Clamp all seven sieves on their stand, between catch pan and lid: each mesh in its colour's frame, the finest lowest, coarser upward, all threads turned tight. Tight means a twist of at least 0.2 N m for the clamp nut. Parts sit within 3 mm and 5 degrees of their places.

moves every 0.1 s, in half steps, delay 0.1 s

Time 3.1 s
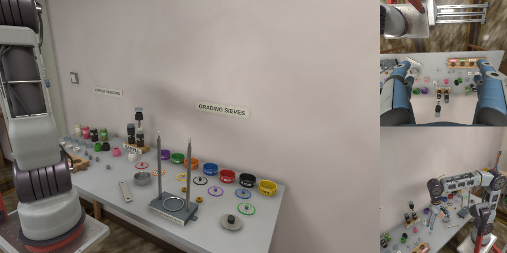C518 R350525456500600500413500550126t518426647i518574647m482574647r482426647e402473378

hold
B500496500
B500485500
B500471500
B500457500
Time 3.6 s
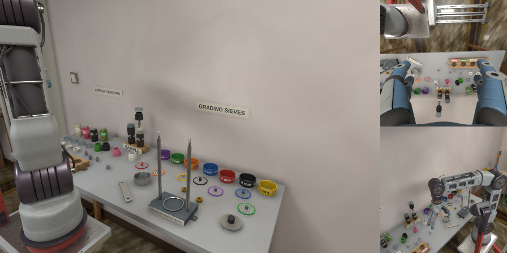C518 R353525454500600500413500550126t518426647i518574647m482574647r482426647e404473377

B500447501
B500441501
B500439501
B500440501
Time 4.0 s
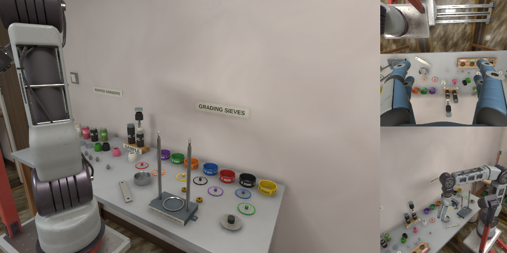C518 R373525443500600500413500549126t518426647i518574647m482574647r482426647e422473367

B500445501
B500455500
B500468500
B500482500
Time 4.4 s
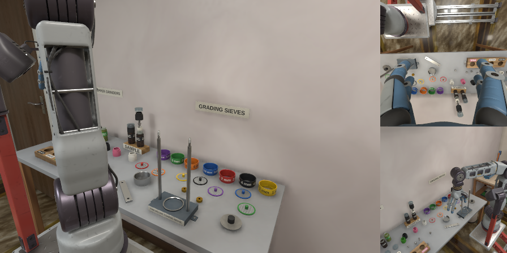C518 R392525432500600501413500549126t518426647i518574647m482574647r482426647e442473355

hold
hold
hold
hold
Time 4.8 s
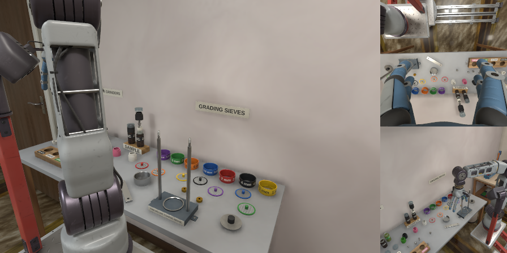C518 R394525431500600500413500549126t518426647i518574647m482574647r482426647e446473353

hold
R506514510t500501500i500499500m500499500r500501500
R514532524t500505500i500495500m500495500r500505500
R523554541t500508500i500492500m500492500r500508500
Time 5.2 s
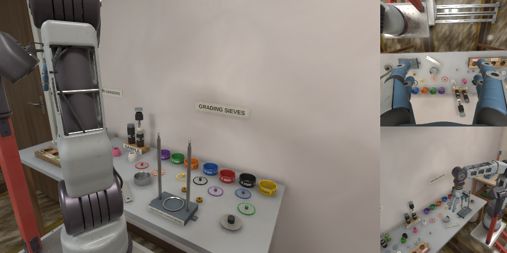C518 R395526432500600501413500549126t518427647i518573647m482573647r482427647e446473353

R527570553t500510500i500490500m500490500r500509500
R533582563t500510500i500490500m500490500r500510500
R535584564t500508500i500490500m500490500r500510500
R536586565t500506500i500490500m500490500r500511500
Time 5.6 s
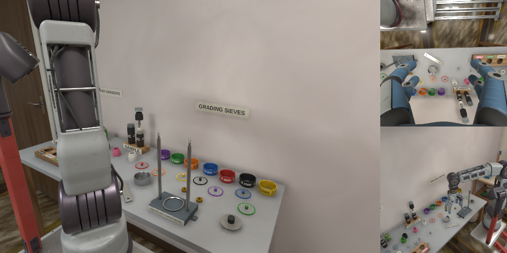C518 R401542444500600500413500549104t518440647i518560647m482560647r482439647e443473358

R535586564t500505500i500489500m500489500r500511500
R536586565t500506500i500489500m500489500r500511500
R534586566t500507500i500489500m500489500r500511500
R535586564t500508500i500496500m500496500r500504500
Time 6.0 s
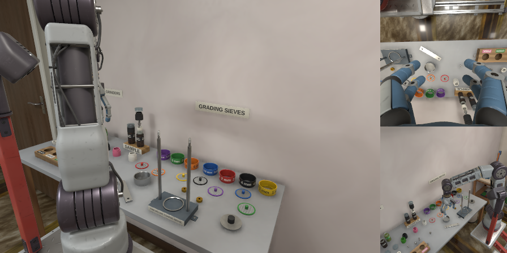C518 R409560457500600500413500549084t518447647i518547647m482547647r482453647e439474370

R535586564t500508500i500496500m500496500r500504500
R536586565t500504500i500500499m500500499r500500499
R535586567t500505499i500485498m500485498r500515498
R534586566t500498500i500499500m500499500r500501500
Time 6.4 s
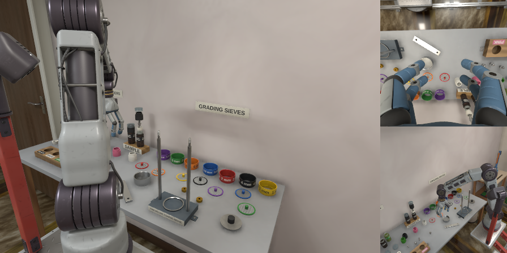C518 R416578471500600500413500549071t518456647i518542647m482542647r482458647e437477386

R535586564t500500499i500501500m500501500r500499500
R535586564t500503500i500501500m500501500r500499500
R536586565t500504500i500502500m500502500r500498500
R535586564
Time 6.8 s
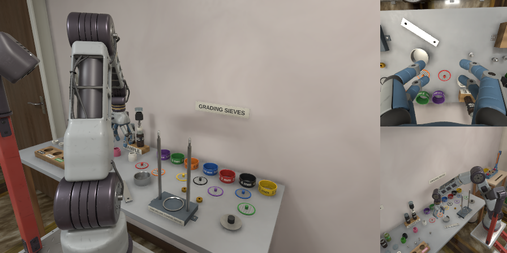C518 R423597485500600500413500549065t518458646i518539646m482539646r482461646e436484403

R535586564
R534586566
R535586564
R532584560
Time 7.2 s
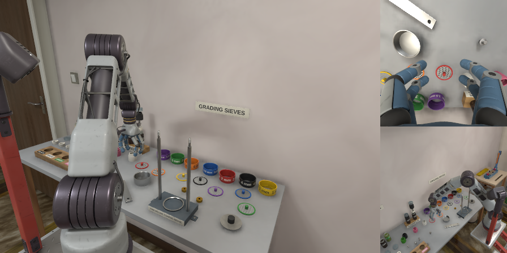C518 R431615499500600500413500549065t518459647i518540646m482540646r482460646e438496421

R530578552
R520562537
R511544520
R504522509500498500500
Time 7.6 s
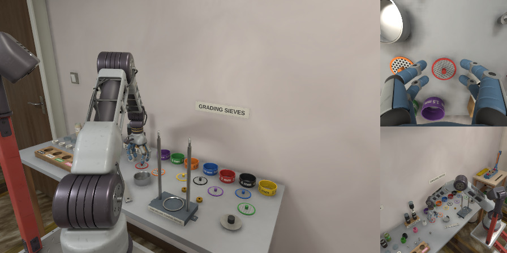C518 R436630508500600500413500549065t518459647i518541646m482541646r482460646e440508434

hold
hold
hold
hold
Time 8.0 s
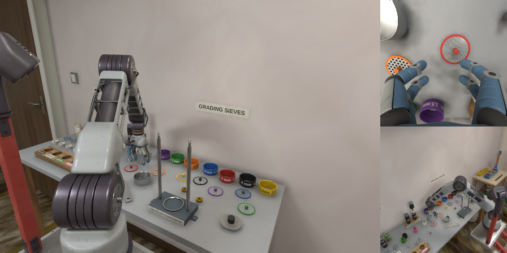C518 R437632509500600500412500548065t518459647i518541646m482541646r482460646e440510436

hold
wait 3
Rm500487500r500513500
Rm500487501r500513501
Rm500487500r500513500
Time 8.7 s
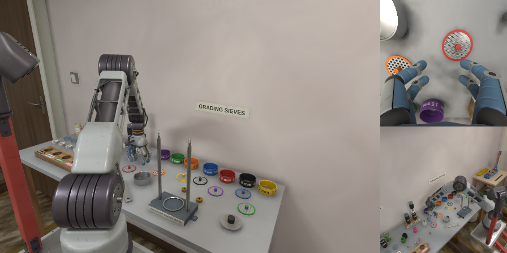C518 R436631509500600500412500548065t518459647i518541646m482538647r482462647e440510436

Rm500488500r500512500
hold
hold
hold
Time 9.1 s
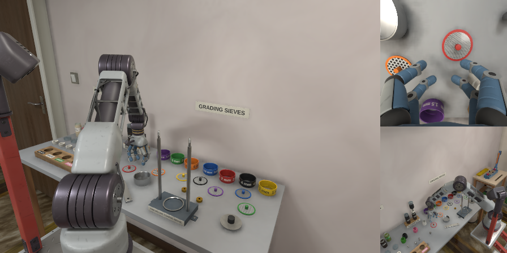C518 R436631509500600500412500548065t518459647i518541646m482522647r482478647e440510436

hold
Rm500499500r500501500
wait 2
R484500491
R465500480
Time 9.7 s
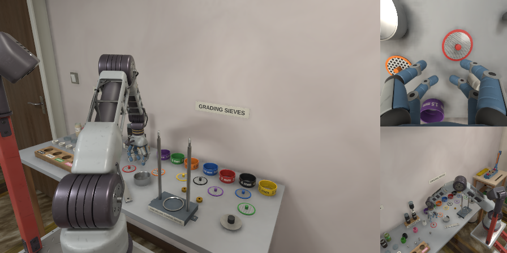C518 R436632509500600500412500548065t518459647i518541646m482520647r482480647e440510436

R447500467
R440502461
R445500464
R462500474
